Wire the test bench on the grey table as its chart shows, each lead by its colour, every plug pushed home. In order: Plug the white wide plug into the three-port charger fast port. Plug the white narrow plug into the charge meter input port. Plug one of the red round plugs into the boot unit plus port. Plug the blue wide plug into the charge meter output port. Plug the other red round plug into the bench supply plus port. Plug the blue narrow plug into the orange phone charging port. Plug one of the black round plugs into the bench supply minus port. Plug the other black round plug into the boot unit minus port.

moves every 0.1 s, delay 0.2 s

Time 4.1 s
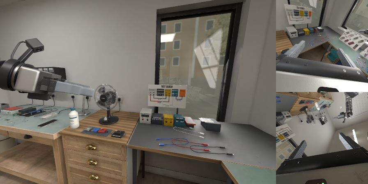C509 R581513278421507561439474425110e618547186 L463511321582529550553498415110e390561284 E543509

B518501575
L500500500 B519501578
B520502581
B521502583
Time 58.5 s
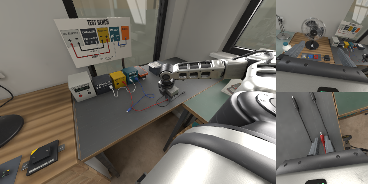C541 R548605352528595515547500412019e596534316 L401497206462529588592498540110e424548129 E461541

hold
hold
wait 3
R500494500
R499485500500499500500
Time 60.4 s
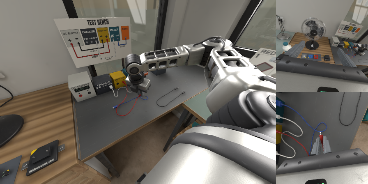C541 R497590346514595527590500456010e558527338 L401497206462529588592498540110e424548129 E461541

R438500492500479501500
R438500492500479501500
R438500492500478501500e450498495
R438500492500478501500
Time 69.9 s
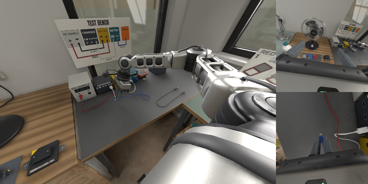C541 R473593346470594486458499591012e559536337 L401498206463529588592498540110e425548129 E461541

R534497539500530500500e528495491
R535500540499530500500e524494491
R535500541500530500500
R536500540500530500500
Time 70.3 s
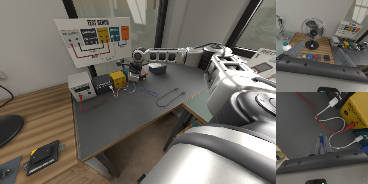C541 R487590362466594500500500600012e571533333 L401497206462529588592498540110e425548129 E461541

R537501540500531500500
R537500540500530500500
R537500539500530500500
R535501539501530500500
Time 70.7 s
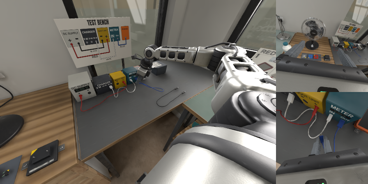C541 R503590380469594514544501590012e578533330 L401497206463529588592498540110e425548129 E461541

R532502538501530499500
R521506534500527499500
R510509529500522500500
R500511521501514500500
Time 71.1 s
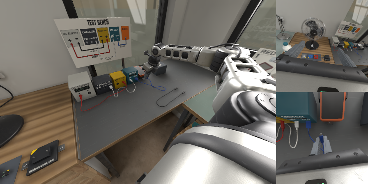C541 R515591395479594526578500563012e578534330 L401497206462529588592498540110e424548129 E461541

R496509514501507500500e487499507
R496506507
hold
hold
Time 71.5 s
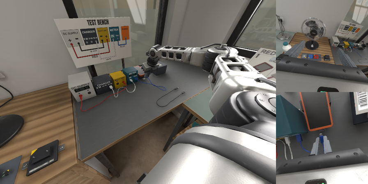C541 R515595402482594529586500552012e572534333 L401497206462529588592498540110e425548129 E461541

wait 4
R500500501
R500500502
R500500504
R500500505
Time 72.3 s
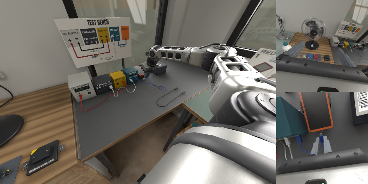C541 R515595403482594529585500552012e572534333 L401497206462529588592498540110e425548129 E461541

R499500505
R498500504
R498499505
R497499506
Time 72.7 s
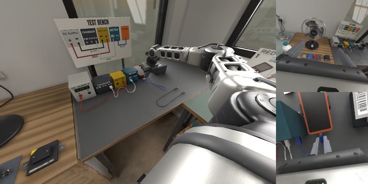C541 R515595405482594529585500552012e570534334 L401497206462529588592498540110e425548129 E461541

R495499508500500500500
R494499509
R494499509
hold
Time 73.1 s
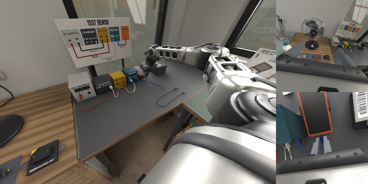C541 R514596406484595527585500552012e567534335 L401497206462529588592498540110e424548129 E461541

R497499505
R497499504
R499499501
R500499499
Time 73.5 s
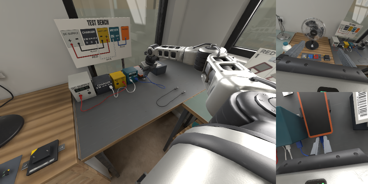C541 R513596407483595527585500552012e566534335 L401497206462529588592498540110e424548129 E461541

hold
hold
R500499499500500500513
hold
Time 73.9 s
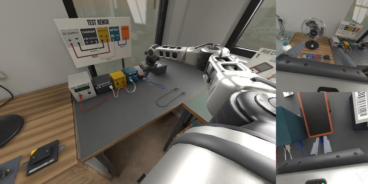C541 R514596406483594529585500552012e568534334 L401497206462529588592498540110e424548129 E461541

hold
hold
R500499500
R501493498
R503486496
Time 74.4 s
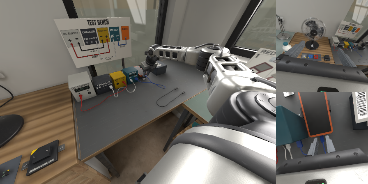C541 R514595406483594529585500552025e568534334 L401497206463529588592498540110e425548129 E461541

R507479492500503500500
R511477489500507500497
R520484486500515500500
R528494483500523500500
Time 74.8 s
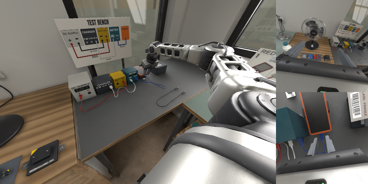C541 R516588404483594530587500549025e573532332 L401497206462529588592498540110e425548129 E461541

R534501480500528500500
R537502479500531500500
R538502478500532500500
R538502477500532500500
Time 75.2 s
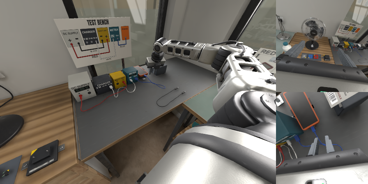C541 R528586396495594534599500517022e584532326 L401497206462529588592498540110e425548129 E461541

R539503477499531500500
R539502477500531500500
R538502477500532500500
R537503477500532500500
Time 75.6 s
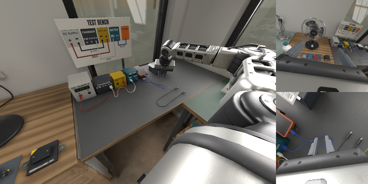C541 R545587386510594533595500470022e593532319 L401497206462529588592498540110e425548129 E461541

R534507481500531500500
R529511485500530500500
R521517492500524500500
R514520499499516500500
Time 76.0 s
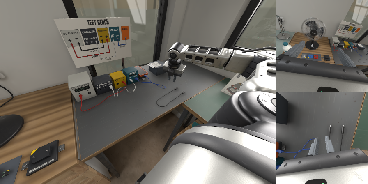C541 R560589378524594526572500430022e598533313 L401497206462529588592498540110e424548129 E461541

R507516502500508500500
R503510502
hold
hold
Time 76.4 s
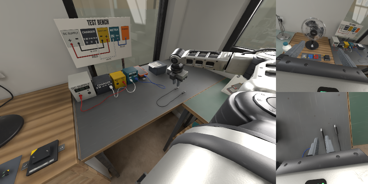C541 R565596377529594520556500417022e598533314 L401497206463529588592498540110e425548129 E461541

hold
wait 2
R500502500499499500500
R501504500
R503509501500498500500
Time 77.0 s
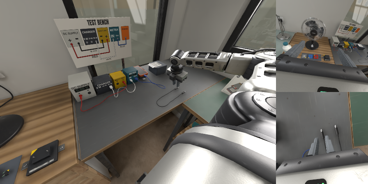C541 R565596377529594520556500417022e598533314 L401497206462529588592498540110e425548129 E461541

R504514502500497500500
R506516503
R505515503
R503511501
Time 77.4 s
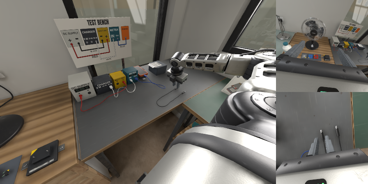C541 R567601378528594520559500419022e598533314 L401497206462529588592498540110e425548129 E461541

R502506501
hold
hold
R500500500500500500478
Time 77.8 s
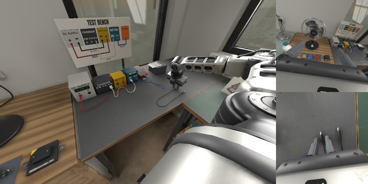C541 R568605378528594520559500419022e597533314 L401497206462529588592498540110e425548129 E461541

hold
hold
hold
hold
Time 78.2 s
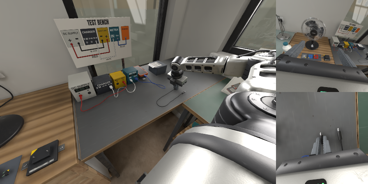C541 R568605378528594520559500419010e597533314 L401497206462529588592498540110e425548129 E461541

hold
R500494500
R499487499
R494476496500498500500
R486469492500494500500
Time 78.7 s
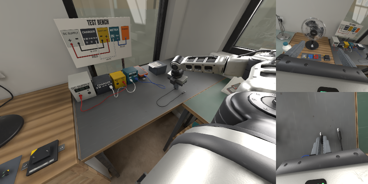C541 R568602378528594520559500419010e598533314 L401497206462529588592498540110e425548129 E461541

R473472484500490500500
R462480476500487500500
R454490472500484500500
R451497470499484500500
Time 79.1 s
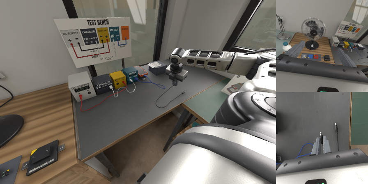C541 R557591372525594524569500428010e599532313 L401497206462529588592498540110e425548129 E461541

R449501473499484500500
R447501477499483500500
R445501483499483500500
R443500487499484501500e467502528
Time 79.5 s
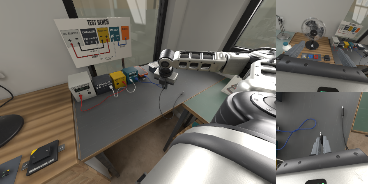C541 R536590360519594529585499447010e593533319 L401497206462529588592498540110e425548129 E461541

R442500490499484501500e463501527
R442500491500483500500e458501526
R442501491500483500500e456502523
R441500491500484501500e453501520
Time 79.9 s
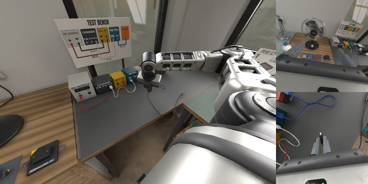C541 R511591355511594532595499469010e577534331 L401497206462529588592498540110e425548129 E461541

R441500490499484501500
R442501490500483501500
R442501490500483501500
R441500491500484500500
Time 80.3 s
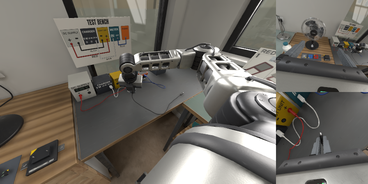C541 R486590351503594533600499493010e556535338 L401497206462529588592498540110e424547129 E461541

R441500491500484500500
R442501490500483501500e454498499
R442501489499483501500
R442500490500483500500
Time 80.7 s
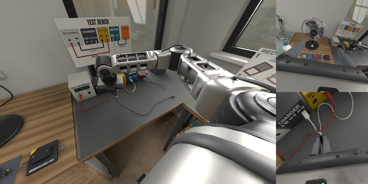C541 R461591347495594533598499518010e535536339 L401497206462529588592498540110e424547129 E461541

R444501491500484500500
R447502494500484501500
R458506501500485501500
R470510508500488501500
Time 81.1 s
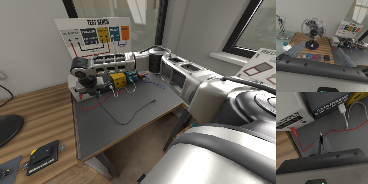C541 R437591343487595530591499541010e515536335 L401497206462529588592498540110e425548129 E461541

R482511512500493501500
R490509511500497500500
R496505507500499500500
R499502503
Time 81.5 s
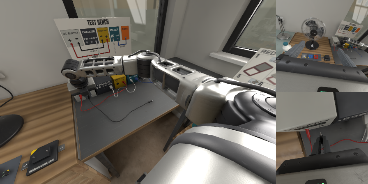C541 R427595346484595528586500552010e508539331 L401497206462529588592498540110e424548129 E461541

hold
hold
hold
hold
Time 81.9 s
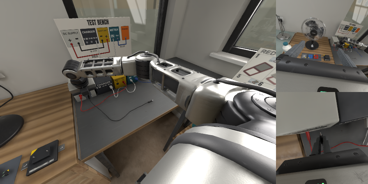C541 R427596347483595528585500552010e508539331 L401497206462529588592498540110e424548129 E461541

hold
R501500502
R501500503501500501500
R501500505
R501500506
R501499506
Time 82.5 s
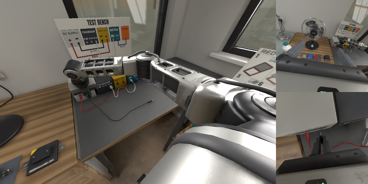C541 R427596348483594528585500552010e509539331 L401497206462529588592498540110e424548129 E461541

R499499505
R497499506e498495499
R496500507
R495500509
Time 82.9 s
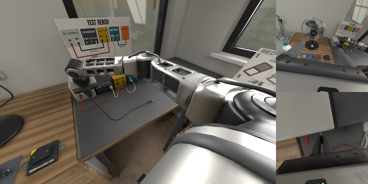C541 R427596351483594528585500552010e508538331 L401497206462529588592498540110e424547129 E461541

R494500510
R495500510
R495500509
R497500505
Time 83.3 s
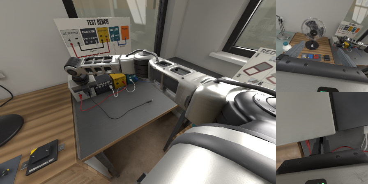C541 R426595353484595527585500552010e506538331 L401497206462529588592498540110e424547129 E461541

R498500504
R499500502
R500500500
R501500500
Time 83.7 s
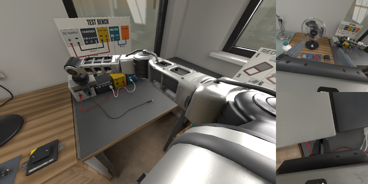C541 R426595353483595528585500552010e506538331 L401497206462529588592498540110e424547129 E461541

hold
hold
R500500499500500500513
hold
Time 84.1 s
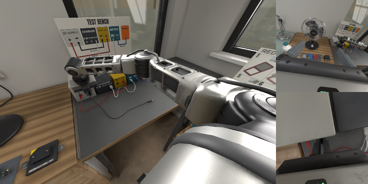C541 R426595353482594528585500552010e507538331 L401497206462529588592498540110e424547129 E461541

hold
R500500500
R500499500
R501495499
R503489497
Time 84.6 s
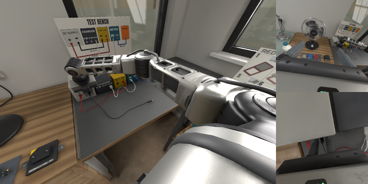C541 R426595352483594528585500552023e507538331 L401497206462529588592498540110e424547129 E461541

R507480494500502500500
R513475492500505500500
R525482493500513500500
R539492496500521499500
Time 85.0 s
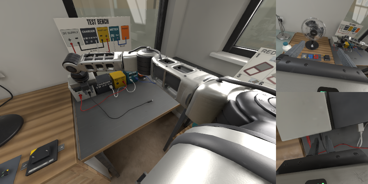C541 R429588350483594529587500549023e510534333 L401497206463529588592498540110e424547129 E461541

R551499498499526499500
R558501497499529500500e538498511
R562502496499530500500e541497510
R563502496499530499500
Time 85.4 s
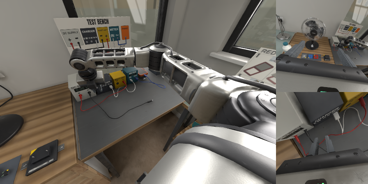C541 R449586349494594533599500516023e524534337 L401497206463529588592498540110e424548129 E461541

R563503497499530499500
R562501496499531500500
R562502495499531500500
R562502495499531499500
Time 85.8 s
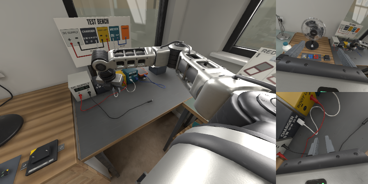C541 R476586347508595531596501472023e543534339 L401497206463529588592498540110e424547129 E461541

R562502495499531499500e546498493
R560503495499530500500
R552507496499530500500
R542513498499528500500
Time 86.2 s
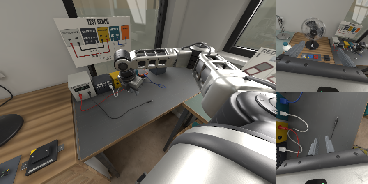C541 R502587345520595524574501433023e562534337 L401497206463529588592498540110e424547129 E461541

R527518500499522500500
R515520501499514499500
R507515502500507499500
R503509502
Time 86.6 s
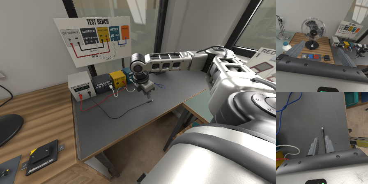C541 R514593345527595515549500413023e571536333 L401497206462529588592498540110e424547129 E461541

hold
hold
R500500500
hold
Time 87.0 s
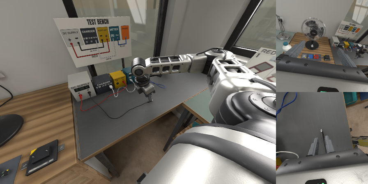C541 R515596345527595515547500412023e572537333 L401497206462529588592498540110e424547129 E461541

hold
R500502500
R501504500
R503509501
R504513501
R505516502499501500500
R504515502
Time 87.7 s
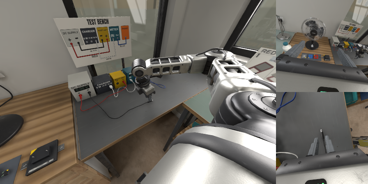C541 R516599345527595515547500412023e573538332 L401497206462529588592498540110e424547129 E461541

R503511501
R502506500
hold
hold
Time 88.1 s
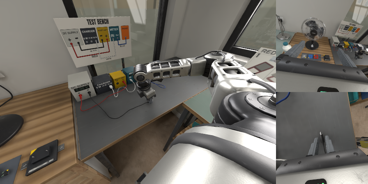C541 R517604346527595514547499412023e573539332 L401497206462529588592498540110e424547129 E461541

R500500500500500500478
hold
hold
hold
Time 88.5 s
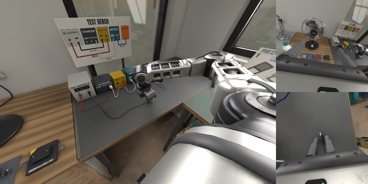C541 R518604346527595514547499411009e573539332 L401497206462529588592498540110e424547129 E461541

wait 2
R500494500
R499486501500499500500
R496475502500495501500
R490468505500489501500e497488502
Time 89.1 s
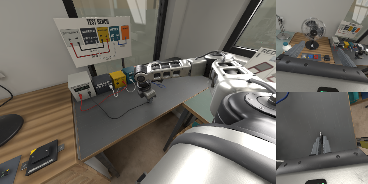C541 R518603346527595514547499412010e574538332 L401497206462529588592498540110e424547129 E461541

R482473508500481500500
R473482512500475500500
R469492515500471500500
R467497516500470500500
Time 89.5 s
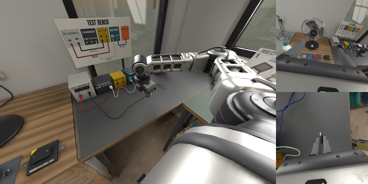C541 R512592349523595519564500423010e570536334 L401498206462529588592498540110e425548129 E461541

R466500515500470500500
R466500514501470501500
R466500514500469501500e483496505
R466501514500469500500
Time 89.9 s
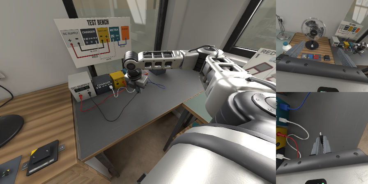C541 R498591355513595527591499458010e562536337 L401497206462529588592498540110e425548129 E461541

R466500514500469500500
R466500513500470501500
R467501513500470501500
R468503514500470500500
